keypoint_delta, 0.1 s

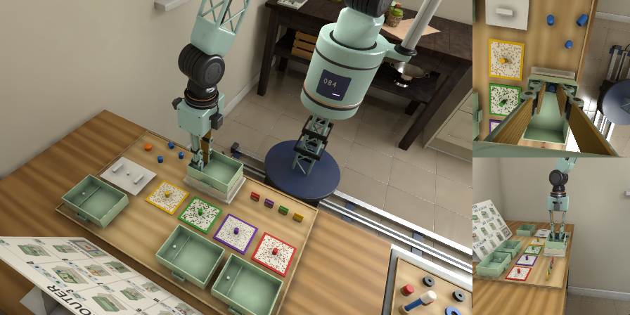R -53 697 623, 0 100 -1, 47 1 88, 27. Base. Camera 784, 6 73 68, 100 -9 0

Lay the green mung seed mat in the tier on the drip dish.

R500487499501500500500500501
